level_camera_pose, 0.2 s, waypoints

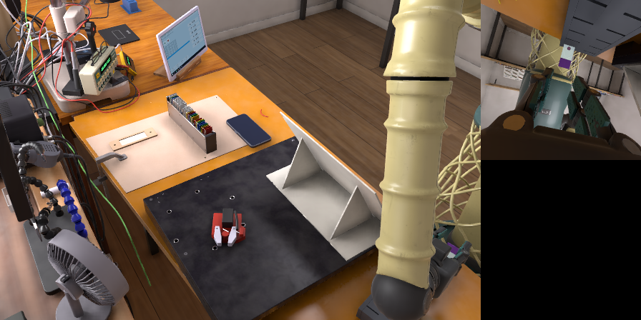R 395 700 524, 66 38 65, -70 0 71, 37. Base. Camera 824, 0 67 74, 100 1 0
R599675381566538565430500571037 B500500500

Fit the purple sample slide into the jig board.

R599680382565539565430500571037
